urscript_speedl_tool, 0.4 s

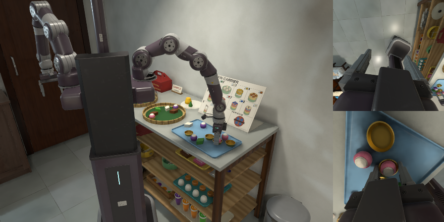R 273 768 1204, 0 100 0, -33 0 -94, 52. L -717 520 1405, 0 100 0, 90 0 44, 94. Base. Camera 790, -1 43 90, 100 3 0

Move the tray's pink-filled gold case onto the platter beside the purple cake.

speedl(in_tool([0.002, 0.002, -0.052, 0.00, 0.00, 0.00]), a=5) # right
rq_move(121) # right
speedl(in_tool([0.000, 0.000, 0.000, 0.00, 0.00, 0.00]), a=5) # left
rq_move(0) # left
set_base([0.000, 0.000, 0.000])
